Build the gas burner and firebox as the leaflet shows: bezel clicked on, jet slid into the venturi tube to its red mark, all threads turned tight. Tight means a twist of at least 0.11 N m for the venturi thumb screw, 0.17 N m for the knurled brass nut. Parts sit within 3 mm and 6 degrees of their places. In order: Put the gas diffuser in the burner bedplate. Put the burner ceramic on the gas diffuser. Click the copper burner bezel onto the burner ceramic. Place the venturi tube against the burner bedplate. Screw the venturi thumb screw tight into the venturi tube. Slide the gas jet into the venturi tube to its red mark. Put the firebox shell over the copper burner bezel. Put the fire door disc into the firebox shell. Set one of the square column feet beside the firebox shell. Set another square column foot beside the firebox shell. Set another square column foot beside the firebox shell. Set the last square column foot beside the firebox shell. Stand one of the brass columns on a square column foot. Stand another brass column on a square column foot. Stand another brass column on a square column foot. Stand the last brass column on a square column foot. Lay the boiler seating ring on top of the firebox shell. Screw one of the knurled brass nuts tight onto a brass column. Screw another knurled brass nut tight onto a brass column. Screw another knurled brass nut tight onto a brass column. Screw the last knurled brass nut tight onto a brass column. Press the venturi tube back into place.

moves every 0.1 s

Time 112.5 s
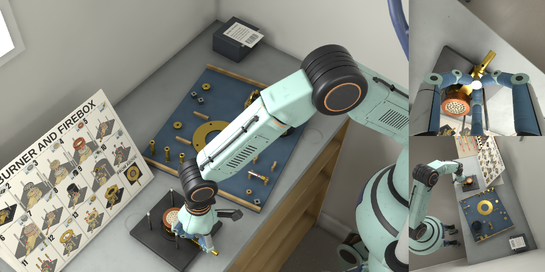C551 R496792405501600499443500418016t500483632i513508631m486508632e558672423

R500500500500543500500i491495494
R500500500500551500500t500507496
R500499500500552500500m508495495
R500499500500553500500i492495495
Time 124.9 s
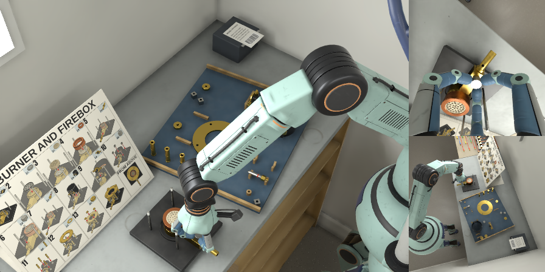C551 R496792405501600500445500417018t500482632i514508632m485508632e558672422

R500500500500523500500t500507496i491495494m508495495
R500500500500543500500t500505497i494496496m505497497
R500499500500552500500i493496496m505496497
R500499500500553500500t500506497i492496495m506496496
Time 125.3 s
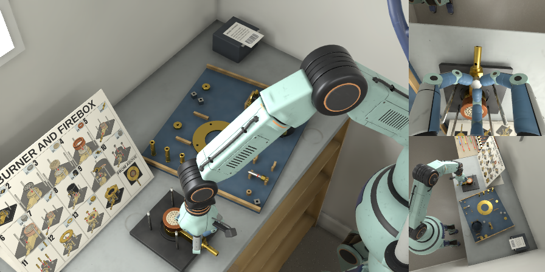C551 R496792405501600500406501467015t500483632i513507631m487508631e558672422

R500500500500554500500t500507496i491495494m508495495
R500500500500550500500
R500499500500531500500
R501499499500511500500
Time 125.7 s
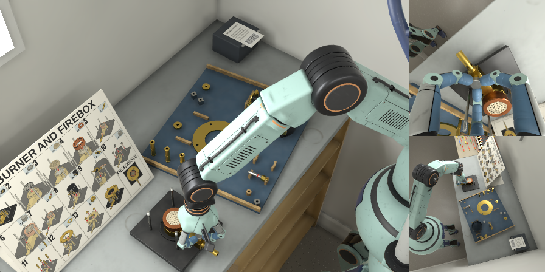C551 R496792405501600500403501524015t500483632i512507631m487508631e558672422

hold
hold
R500500500500498500500t500505497i493496495m506496496
R500500500500493500500t500502499i498498499m502498499
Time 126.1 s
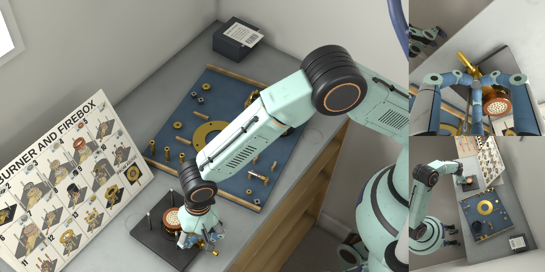C551 R496792405501600500402501522015t500483632i512508631m487508631e558672422

R500500499500475500500t500499500i501500500m499501500
R500500499500456500500t500498500i501501500m499501500
R500500500500449500500
R500500500500448500500
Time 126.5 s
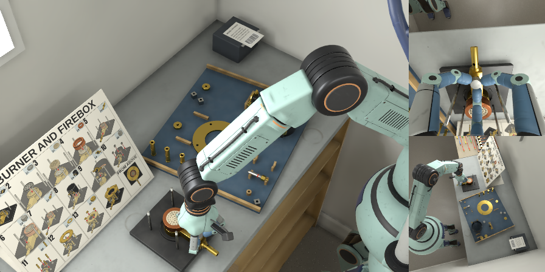C551 R496792405501600500405501469019t500481632i513509632m485509632e558672422

R500500500500446500500
R500500500500450500500i501499501m499500501
R500500500500470500500t500504499i497497499m503498499
R500500500500496500500t500507497i493495495m507495496
